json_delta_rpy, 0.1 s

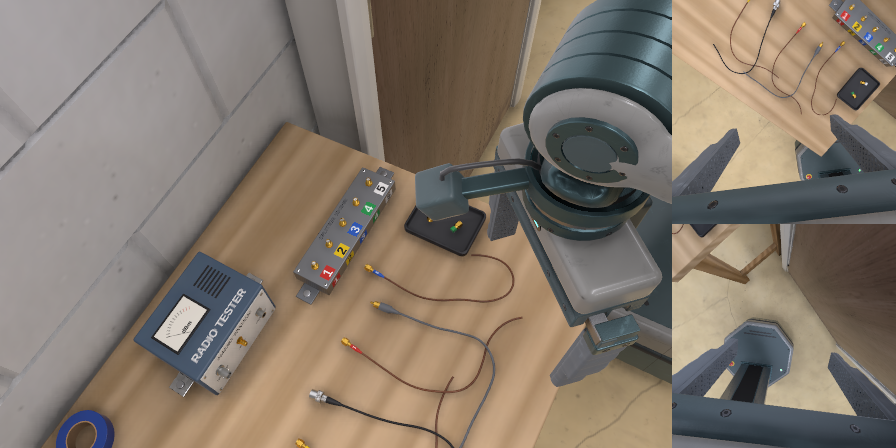R 416 -150 1167, 0 0 -100, 0 -100 0, 128. L 661 294 1081, 0 0 -100, 0 -100 0, 128. Camera 807 448 1562, 0 -50 -87, -96 24 -14

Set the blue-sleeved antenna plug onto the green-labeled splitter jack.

{"right": {"position": {"x": 0.1, "y": 0.1, "z": -8.6}}, "left": {"position": {"x": -0.4, "y": 0.0, "z": -8.6}}}
